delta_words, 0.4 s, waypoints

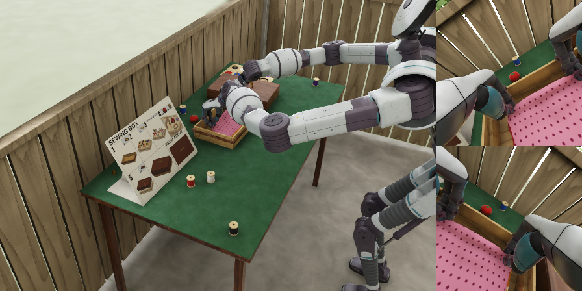R 61 1102 1906, 0 100 -2, -89 1 45, 0, tips 21 40 152, 29 57 153, 7 56 152. L -21 1097 1736, 1 100 4, 89 1 -45, 0, tips 21 -53 153, 31 -64 155, 5 -61 154. Base. Camera 1158, 0 58 81, 100 -1 0

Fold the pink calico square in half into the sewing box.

R right 0 open 13t500498501i501519503m499520502 L right 0 open 10t501514500i500489499m501484500 B500500500
